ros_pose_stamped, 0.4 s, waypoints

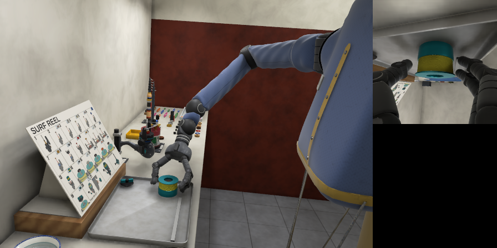R 600 -204 45, 10 74 -67, -99 15 1, 94, tips 0 -59 176, 15 58 178, -15 58 178. Base. Camera 376 808 578, 16 -95 -27, -98 -18 7
pose: {position: {x: 0.6004, y: -0.2039, z: 0.0445}, orientation: {x: -0.594, y: 0.692, z: 0.272, w: 0.305}}
gripper: {position: 0.0945}
thumb: {thumb_x: 0.0000, thumb_y: -0.0594, thumb_z: 0.1765}
index: {index_x: 0.0152, index_y: 0.0575, index_z: 0.1784}
middle: {middle_x: -0.0152, middle_y: 0.0577, middle_z: 0.1782}
base: {forward: 0.0000, left: 0.0000, turn_left: 0.000}

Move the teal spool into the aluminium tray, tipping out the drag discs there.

pose: {position: {x: 0.6002, y: -0.2055, z: 0.0403}, orientation: {x: -0.570, y: 0.665, z: 0.317, w: 0.365}}
gripper: {position: 0.0838}
thumb: {thumb_x: 0.0000, thumb_y: -0.0534, thumb_z: 0.1765}
index: {index_x: 0.0152, index_y: 0.0535, index_z: 0.1784}
middle: {middle_x: -0.0152, middle_y: 0.0527, middle_z: 0.1781}
base: {forward: 0.0000, left: -0.0001, turn_left: 0.000}
